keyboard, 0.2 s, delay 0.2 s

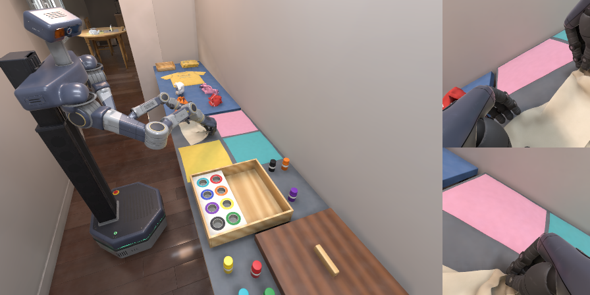R -78 723 1064, -2 98 18, 95 -3 32, 0, tips 17 42 125, 22 54 127, 4 47 124, -12 47 122, -27 49 109. L -197 725 1200, 30 95 -7, -90 26 -36, 50, tips 15 -14 124, 21 -79 126, 4 -79 125, -12 -80 121, -28 -82 109. Base. Camera 750, 0 63 78, 100 1 0

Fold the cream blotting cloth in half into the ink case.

L> d8 w1 x1
